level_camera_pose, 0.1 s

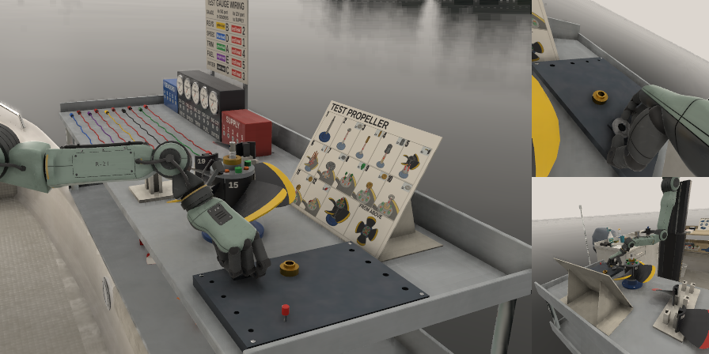R -36 557 1017, 16 98 13, 72 -2 -69, 19, tips 22 29 128, 23 82 130, 8 53 83, -14 48 74. Base. Camera 1466, 0 33 94, 100 -1 0
R491639504516598513572498431019t500500500i500500500m500500500r500500500 B500500500

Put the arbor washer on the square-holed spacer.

R491632506516598514573498432017t500502499i500497500m500500497r500500498
